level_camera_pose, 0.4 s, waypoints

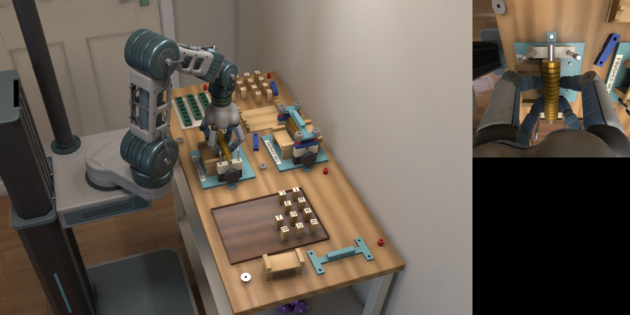R -42 1047 1203, 0 100 -1, 89 0 -46, 41, tips 0 -30 156, 30 0 156, 0 30 156, -30 0 156. Base. Camera 1141, 0 68 74, 100 0 0
R489762551500600499589500454041t500500500i500500500m500500500r500500500 B500500500

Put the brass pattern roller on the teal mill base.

R489764551500600499589500454049t500496500i505500500m500505500r496500500
